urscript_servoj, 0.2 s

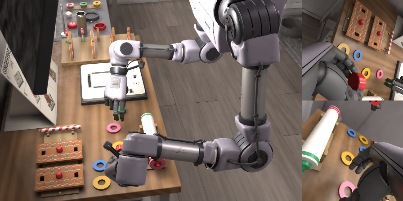R joints -18 1 120 35 -88 -67, 299 -176 939, 0 -1 -100, 33 94 -1, 60, tips 15 9 125, 24 84 126, 5 84 125, -11 41 66, -27 38 59. L joints -8 13 115 62 -94 63, 347 132 1033, -36 -91 -21, -57 4 82, 31, tips 15 -24 124, 23 -70 125, 5 -70 125, -12 -43 56, -28 -40 50. Torso joints 651. Base. Camera 459 1033 1926, -17 -77 -61, -98 22 0
servoj([-0.3125, 0.0147, 2.0867, 0.6110, -1.5362, -1.1751]) # right
rq_move(97) # right
set_thumb([0.015, 0.009, 0.125]) # right
set_index([0.024, 0.084, 0.126]) # right
set_middle([0.005, 0.084, 0.125]) # right
set_ring([-0.011, 0.041, 0.066]) # right
set_little([-0.027, 0.038, 0.059]) # right
servoj([-0.1311, 0.2327, 1.9995, 1.0758, -1.6338, 1.1068]) # left
rq_move(173) # left
set_thumb([0.015, -0.024, 0.124]) # left
set_index([0.023, -0.070, 0.125]) # left
set_middle([0.005, -0.070, 0.125]) # left
set_ring([-0.012, -0.043, 0.056]) # left
set_little([-0.028, -0.040, 0.050]) # left
set_torso([0.651])
set_base([0.000, 0.000, 0.0000])

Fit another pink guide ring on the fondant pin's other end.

servoj([-0.2749, 0.0093, 2.0343, 0.6070, -1.5255, -1.1861]) # right
rq_move(96) # right
set_thumb([0.015, 0.009, 0.124]) # right
set_little([-0.027, 0.037, 0.060]) # right
servoj([-0.1295, 0.2331, 1.9987, 1.0761, -1.6340, 1.1070]) # left
rq_move(214) # left
set_thumb([0.016, -0.037, 0.121]) # left
set_index([0.022, -0.062, 0.123]) # left
set_middle([0.005, -0.064, 0.123]) # left
set_little([-0.027, -0.040, 0.051]) # left
set_base([0.000, 0.000, 0.0001])
